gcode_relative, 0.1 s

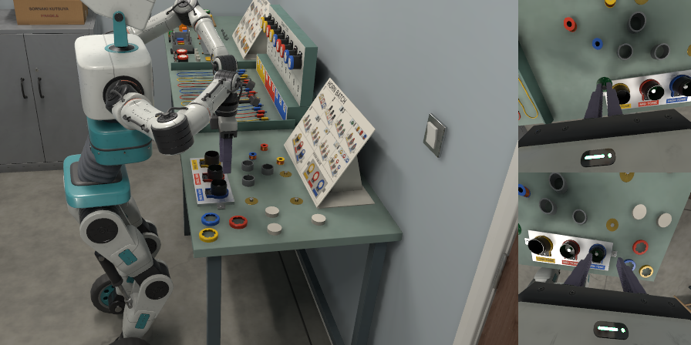R 316 -312 132, 0 0 -100, -14 -99 0, 60. L 384 -63 90, 0 0 -100, -14 -99 0, 10. Base. Camera -80 -1683 937, 30 81 -50, 95 -32 5

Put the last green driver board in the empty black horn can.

T2 G91 G1 X-12.5 Y-7.7 Z-0.1 A0.0 B0.0 C0.0 S0.2
